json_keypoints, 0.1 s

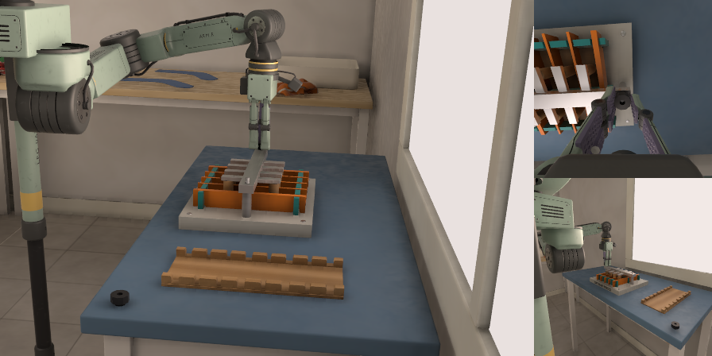R 589 248 116, 0 0 -100, 6 100 0, 24. Base. Camera 728 -1208 468, -8 95 -29, 99 9 4
{"arm": {"points": [589.0, 248.5, 235.7, 587.9, 226.5, 115.7, 590.6, 270.5, 115.7]}, "base": [0.0, 0.0, 0.000]}

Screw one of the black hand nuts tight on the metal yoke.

{"arm": {"points": [588.9, 248.4, 235.7, 587.7, 231.1, 115.7, 590.5, 265.6, 115.7]}, "base": [-0.2, 0.0, 0.000]}
